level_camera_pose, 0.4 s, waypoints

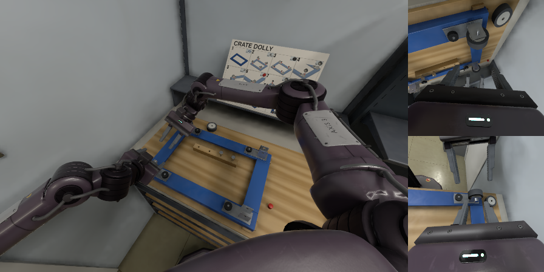R -145 471 392, -59 65 -48, -80 -40 45, 36. L -185 471 317, 10 64 76, -80 -40 45, 76. Base. Camera 641, 1 74 67, 100 -1 0
R464618348441565452420460545036 L454618329510564576420460545076 B500500500

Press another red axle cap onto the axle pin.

R467617348440564453421459545036 L457617329510564576421459545076 B452455400
